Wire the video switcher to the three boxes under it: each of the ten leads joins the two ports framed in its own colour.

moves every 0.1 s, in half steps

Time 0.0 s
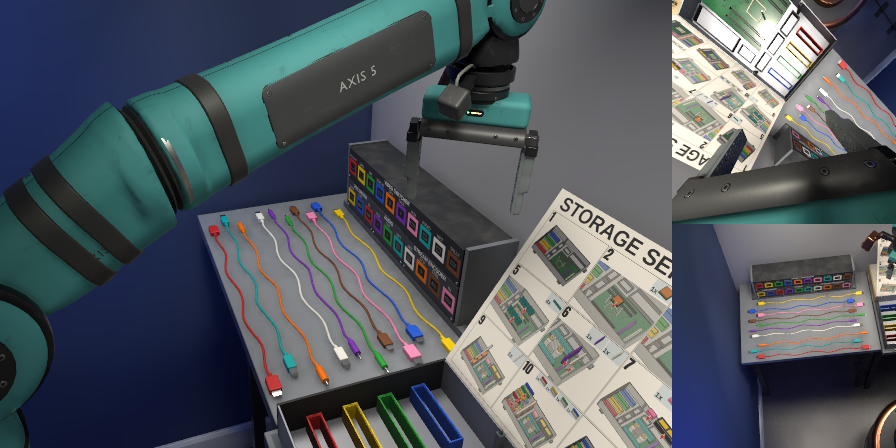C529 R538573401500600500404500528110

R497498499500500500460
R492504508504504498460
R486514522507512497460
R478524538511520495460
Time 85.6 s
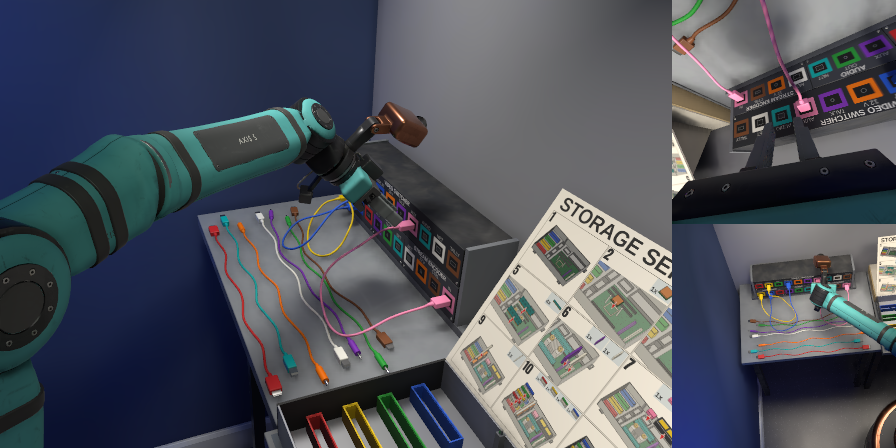C529 R528617472570571509488500599027

R495498439499548498500
R495500439500548500500
R496500438500548500500
R495502439498550501500
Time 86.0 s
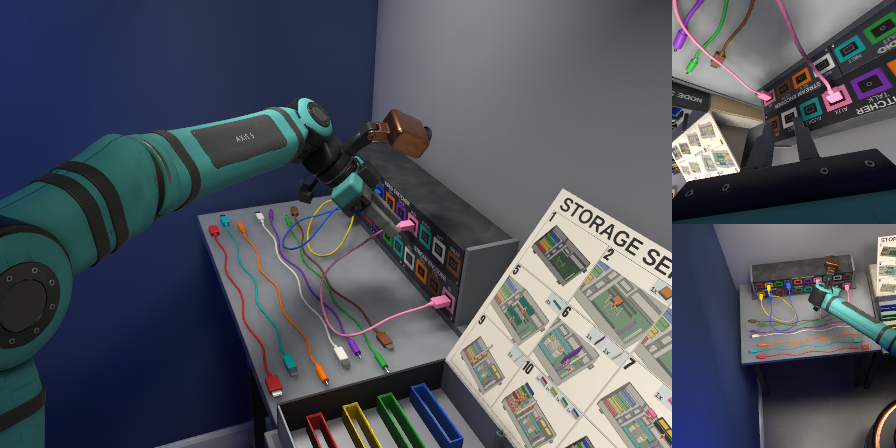C529 R527617462570571489516499599027

R495502439498550501500
R495504439498550501500
R495502439498548501500
R495504439498548501500
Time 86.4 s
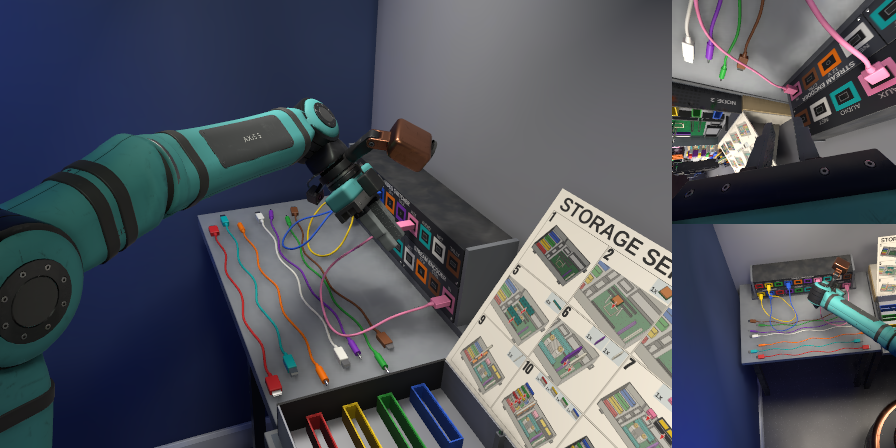C529 R527618452563571470543500590027

R495506439498548501500
R495512439500550500500
R495518439499550498500
R495526441497550499500
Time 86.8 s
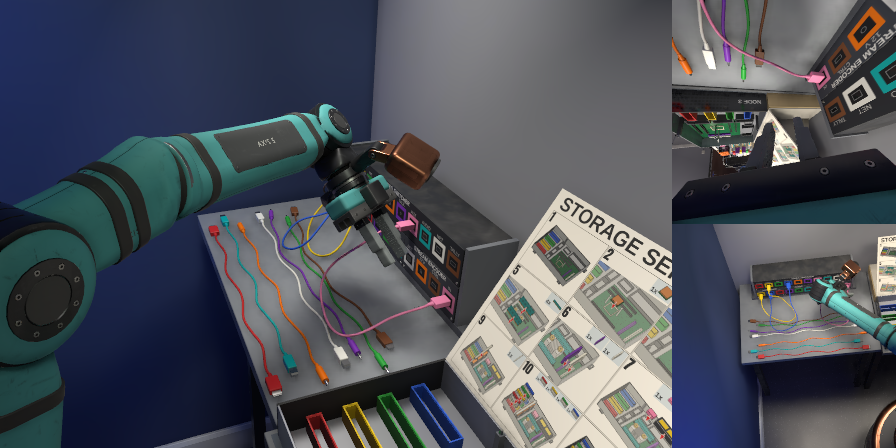C529 R526621442552571453567499574027

R496540443498548501500
R498564446498546501500
R500588452498542501500
R502602464498532501500
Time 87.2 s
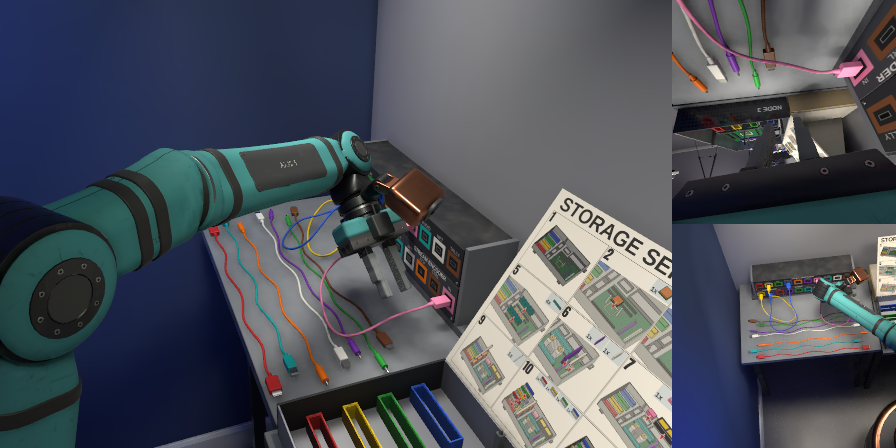C529 R526633433538571440585500553027

R503604477500524500500
R502588486500516500500
R501568488500510500500
R499538494
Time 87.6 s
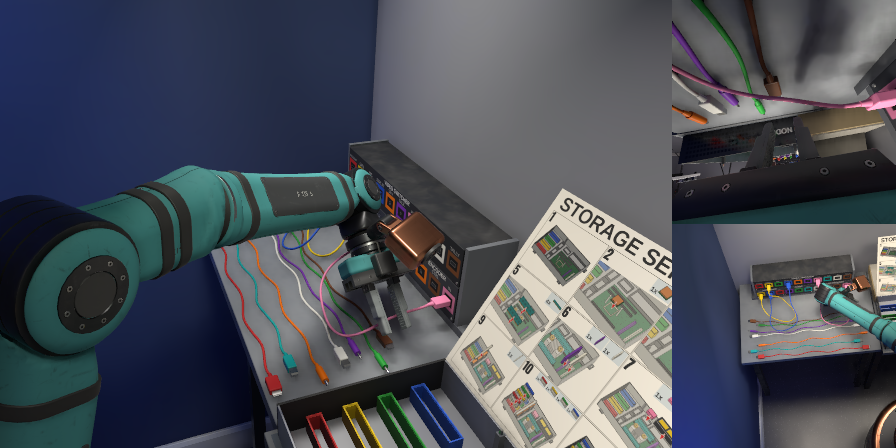C529 R527648431532570437589500545027

hold
R497502499
hold
hold
R496504502
